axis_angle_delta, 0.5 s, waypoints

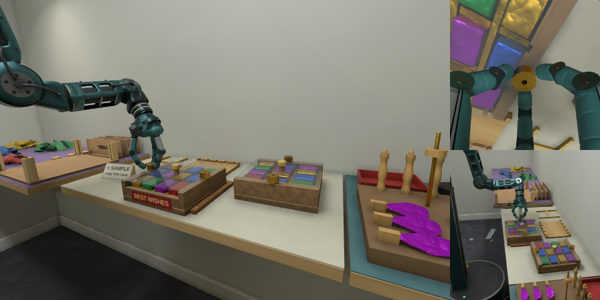R 382 -139 85, -1 0 -100, 11 99 0, 31, tips 0 -24 152, 21 12 153, -20 12 152. Base. Camera -111 -645 261, 88 42 -21, 42 -91 -4

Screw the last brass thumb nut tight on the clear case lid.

position: 0.0 -0.1 0.0; rotation: 0.00 0.00 1.00 55.2; gripper: 2.4; thumb: 0.0 0.3 0.0; index: -0.4 -0.3 0.0; middle: 0.3 -0.2 0.0
